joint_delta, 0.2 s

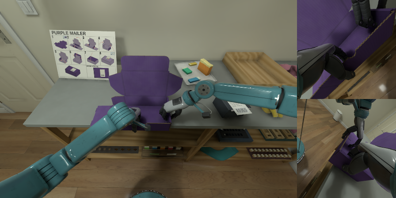R joints 84 41 -100 94 107 -40 -48, 469 -100 845, 1 5 -100, 6 100 5, 6, tips 12 38 122, 21 58 124, 4 60 123. L joints 34 16 -50 112 8 -93 47, 447 59 820, -10 0 -100, -99 11 10, 48, tips 15 -16 124, 21 -77 125, 4 -81 124. Torso joints 293. Base. Head 0 49. Camera 151 0 1346, 66 0 -75, 0 -100 0

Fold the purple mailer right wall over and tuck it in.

R499500501498502498497494t500503500i500494499m500498500 L499500500491506500497502t501499500i500498500m500498501 B500500500
